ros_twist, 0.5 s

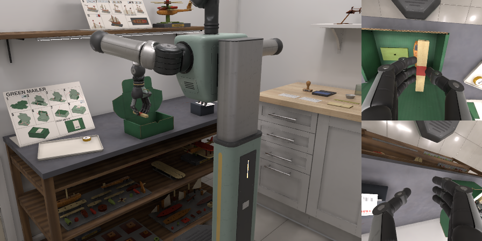R 380 -306 936, 18 33 -93, -38 89 25, 46, tips 0 -33 145, 23 31 147, 0 31 147, -23 31 147. L 494 89 926, 0 0 -100, 1 100 0, 16, tips 0 16 143, 23 -18 146, 0 -18 146, -23 -18 146. Base. Camera -913 1050 1423, 71 -64 -31, -67 -74 -1

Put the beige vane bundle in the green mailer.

right_twist: {linear: {x: 0.000, y: 0.000, z: 0.000}, angular: {x: 0.00, y: 0.00, z: 0.00}}
right_gripper: {position: 0.046}
right_thumb: {thumb_x: 0.000, thumb_y: 0.000, thumb_z: 0.000}
right_index: {index_x: 0.000, index_y: 0.000, index_z: 0.000}
right_middle: {middle_x: 0.000, middle_y: 0.000, middle_z: 0.000}
right_ring: {ring_x: 0.000, ring_y: 0.000, ring_z: 0.000}
left_twist: {linear: {x: 0.013, y: -0.133, z: -0.013}, angular: {x: 0.00, y: 0.00, z: 0.07}}
left_gripper: {position: 0.001}
left_thumb: {thumb_x: 0.000, thumb_y: 0.000, thumb_z: 0.000}
left_index: {index_x: 0.000, index_y: 0.000, index_z: 0.000}
left_middle: {middle_x: 0.000, middle_y: 0.000, middle_z: 0.000}
left_ring: {ring_x: 0.000, ring_y: 0.000, ring_z: 0.000}
cmd_vel: {linear: {x: 0.000, y: 0.000}, angular: {z: 0.000}}
